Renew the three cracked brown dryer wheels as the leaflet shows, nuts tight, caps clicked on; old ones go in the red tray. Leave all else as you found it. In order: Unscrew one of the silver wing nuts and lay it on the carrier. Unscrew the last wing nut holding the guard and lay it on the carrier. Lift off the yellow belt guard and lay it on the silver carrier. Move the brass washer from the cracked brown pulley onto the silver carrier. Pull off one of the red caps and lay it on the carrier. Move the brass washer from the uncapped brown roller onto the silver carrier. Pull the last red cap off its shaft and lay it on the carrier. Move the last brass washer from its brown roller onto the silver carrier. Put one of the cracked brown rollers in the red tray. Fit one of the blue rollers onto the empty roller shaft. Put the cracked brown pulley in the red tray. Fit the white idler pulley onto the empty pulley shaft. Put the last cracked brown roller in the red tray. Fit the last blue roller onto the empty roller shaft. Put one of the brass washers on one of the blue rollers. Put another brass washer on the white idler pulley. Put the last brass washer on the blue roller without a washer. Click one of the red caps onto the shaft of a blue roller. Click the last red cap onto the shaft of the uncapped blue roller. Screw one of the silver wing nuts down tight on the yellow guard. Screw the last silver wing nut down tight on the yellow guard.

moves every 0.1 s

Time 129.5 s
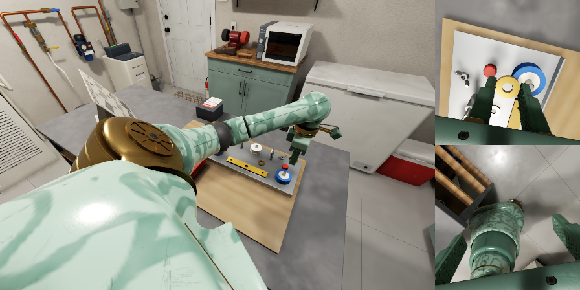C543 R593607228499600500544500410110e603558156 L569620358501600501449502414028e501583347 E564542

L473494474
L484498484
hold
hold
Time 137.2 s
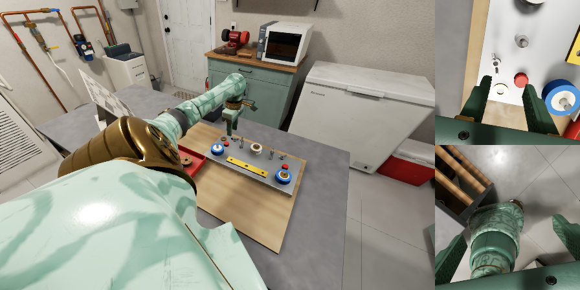C543 R593607228499600500544500410110e603558156 L516627409500600500449500414040e469577355 E564542

L469525520
L481528512
L492520505
L498507501
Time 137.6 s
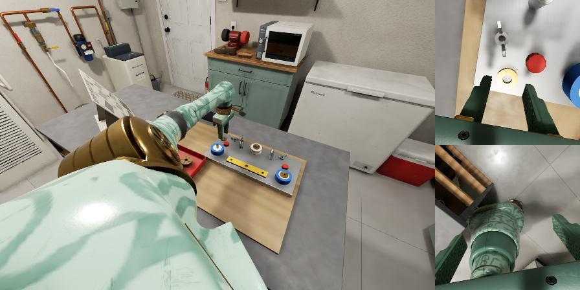C543 R593607228499600500544500410110e603558156 L508636414500600500449500414040e468579354 E564542

hold
hold
L501507500
L502513500
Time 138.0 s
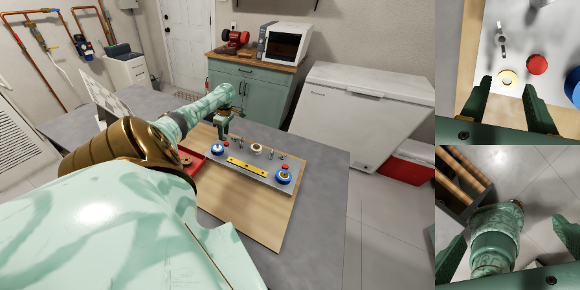C543 R593607228499600500544500410110e603558156 L509638414500600500449500414040e469579354 E564542

L501513499
L500509499
hold
L500501500
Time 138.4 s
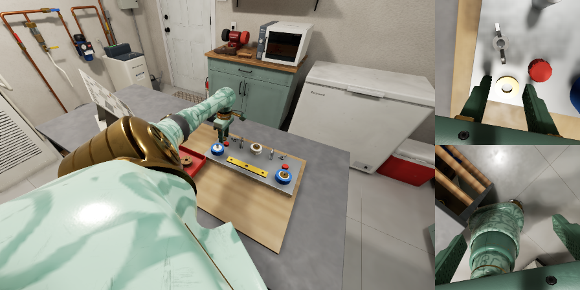C543 R593607228499600500544500410110e603558156 L509641414500600500448500414040e470581353 E564542

L500500500500500500460
hold
hold
hold
L499497500
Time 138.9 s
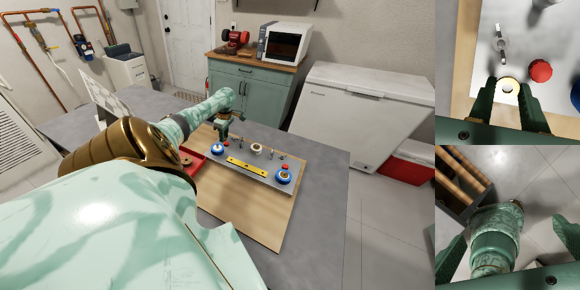C543 R593607228499600500544500410110e603558156 L509641414500600500448500414028e470581353 E564542

L499483498
L498467494
L494459486
L491459476
